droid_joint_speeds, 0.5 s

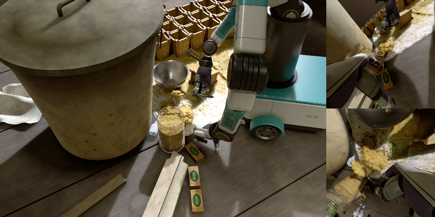R joints 22 17 -54 74 64 -26 95, 323 97 132, 4 99 -12, 9 -12 -99, 0, tips 16 41 121, 24 54 121, 6 54 122, -8 29 64, -17 31 56. L joints 20 64 -76 83 -113 -23 154, 240 346 118, 0 0 -100, -77 64 0, 93, tips 15 10 122, 24 -103 119, 7 -105 122, -9 -31 78, -18 -32 70. Torso joints 6. Camera 182 1193 1204, 18 -67 -72, -98 -22 -4

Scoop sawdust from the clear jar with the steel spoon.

[-0.03, -0.04, 0.03, 0.07, -0.18, -0.04, 0.15, 1.00, 0.000, 0.000, 0.000, 0.000, 0.000, 0.000, 0.000, 0.000, 0.000, 0.000, 0.000, 0.000, 0.000, 0.000, 0.000, 0.00, 0.00, 0.00, 0.00, 0.00, 0.00, 0.00, 0.00, 0.000, 0.000, 0.000, 0.000, 0.000, 0.000, 0.000, 0.000, 0.000, 0.000, 0.000, 0.000, 0.000, 0.000, 0.000, 0.000]
